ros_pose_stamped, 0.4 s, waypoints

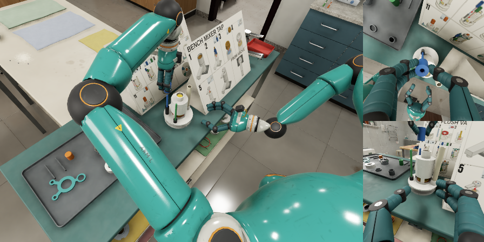R 477 50 88, 61 75 -24, 79 -60 15, 50, tips 0 -34 146, 12 33 147, -12 33 146. L 567 188 193, 0 0 -100, 86 -52 0, 17, tips 0 17 145, 12 -17 147, -12 -18 146. Base. Camera 74 313 666, 56 -22 -80, -28 -96 6
right_pose: {position: {x: 0.4772, y: 0.0498, z: 0.0880}, orientation: {x: -0.683, y: -0.390, z: -0.577, w: 0.222}}
right_gripper: {position: 0.0505}
right_thumb: {thumb_x: 0.0000, thumb_y: -0.0344, thumb_z: 0.1458}
right_index: {index_x: 0.0115, index_y: 0.0330, index_z: 0.1467}
right_middle: {middle_x: -0.0115, middle_y: 0.0333, middle_z: 0.1464}
left_pose: {position: {x: 0.5675, y: 0.1879, z: 0.1930}, orientation: {x: 0.871, y: 0.492, z: 0.000, w: 0.001}}
left_gripper: {position: 0.0171}
left_thumb: {thumb_x: 0.0000, thumb_y: 0.0168, thumb_z: 0.1455}
left_index: {index_x: 0.0115, index_y: -0.0171, index_z: 0.1469}
left_middle: {middle_x: -0.0115, middle_y: -0.0177, middle_z: 0.1463}
base: {forward: 0.0000, left: 0.0000, turn_left: 0.000}

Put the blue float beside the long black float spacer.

right_pose: {position: {x: 0.4773, y: 0.0498, z: 0.0879}, orientation: {x: -0.683, y: -0.389, z: -0.577, w: 0.222}}
right_gripper: {position: 0.0517}
right_thumb: {thumb_x: 0.0000, thumb_y: -0.0345, thumb_z: 0.1453}
right_index: {index_x: 0.0115, index_y: 0.0325, index_z: 0.1467}
right_middle: {middle_x: -0.0115, middle_y: 0.0334, middle_z: 0.1464}
left_pose: {position: {x: 0.5677, y: 0.1881, z: 0.1600}, orientation: {x: 0.870, y: 0.492, z: 0.013, w: -0.014}}
left_gripper: {position: 0.0022}
left_thumb: {thumb_x: 0.0000, thumb_y: 0.0058, thumb_z: 0.1415}
left_index: {index_x: 0.0115, index_y: -0.0077, index_z: 0.1439}
left_middle: {middle_x: -0.0115, middle_y: -0.0102, middle_z: 0.1443}
base: {forward: 0.0000, left: -0.0001, turn_left: 0.000}
